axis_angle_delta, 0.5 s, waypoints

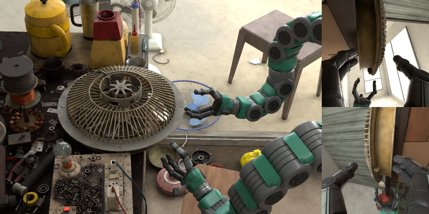R 740 -46 30, 81 50 29, 25 15 -96, 74, tips 0 -46 146, 12 45 147, -12 45 147. L 734 219 30, 83 -47 29, -26 14 96, 75, tips 0 47 146, 12 -45 147, -12 -46 147. Camera 435 1195 1163, 24 -70 -67, -94 -35 3

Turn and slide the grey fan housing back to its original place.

right position: 5.5 3.3 0.0; rotation: 0.66 -0.36 0.66 0.1; thumb: 0.0 0.0 0.0
left position: 5.5 -3.1 -0.2; rotation: -0.69 -0.12 0.71 0.7; gripper: 7.5; thumb: 0.0 -0.1 0.0; index: 0.0 0.0 0.0; middle: 0.0 0.0 0.0
